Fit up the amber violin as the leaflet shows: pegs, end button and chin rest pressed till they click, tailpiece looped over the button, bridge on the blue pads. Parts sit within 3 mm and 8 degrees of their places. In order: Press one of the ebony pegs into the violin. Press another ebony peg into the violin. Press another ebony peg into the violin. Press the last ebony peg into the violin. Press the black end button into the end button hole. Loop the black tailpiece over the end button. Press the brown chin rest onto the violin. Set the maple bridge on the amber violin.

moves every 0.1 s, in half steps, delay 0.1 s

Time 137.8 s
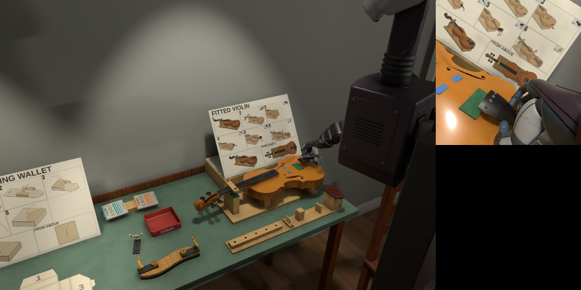C529 R595697567482598488453502588016t514519591i514558592m505537555r492535549l482535544e664613529

R496516496
hold
hold
hold
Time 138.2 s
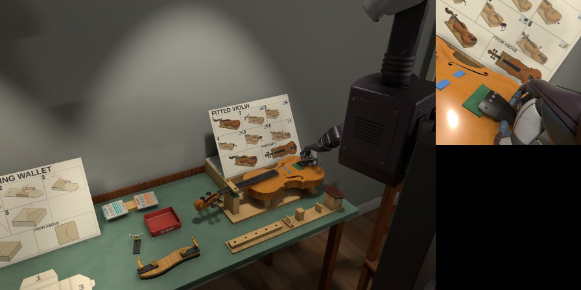C529 R595699567482598489453501588016t514519591i514558592m505537555r492535549l482535544e663615529

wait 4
R499498497
hold
hold
hold
R498500499
R496504500502498501500
R492504498
R489504495e495502502
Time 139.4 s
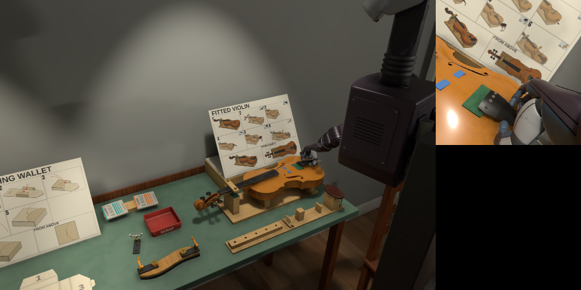C529 R595699567482598489453501588016t514519591i514558592m505537555r492535549l482535544e663616529

R488502492502500501500e495502502
R488500492
R488500492
R488500492
